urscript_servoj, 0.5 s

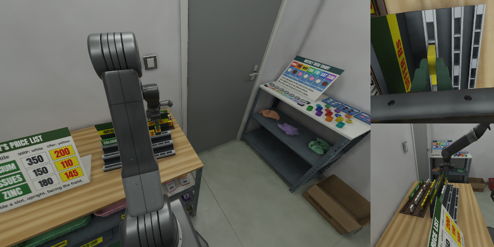R joints 9 41 84 0 55 -92, 558 -145 151, 0 0 -100, -99 13 0, 11. Torso joints 540. Base. Camera -91 -35 733, 68 -31 -66, -41 -91 0
servoj([0.1575, 0.7177, 1.4599, -0.0008, 0.9621, -1.5995])
rq_move(230)
set_torso([0.540])
set_base([0.000, 0.000, 0.0000])

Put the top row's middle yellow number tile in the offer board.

servoj([0.1575, 0.7307, 1.4650, -0.0006, 0.9443, -1.5996])
rq_move(255)
set_base([0.000, 0.000, -0.0002])
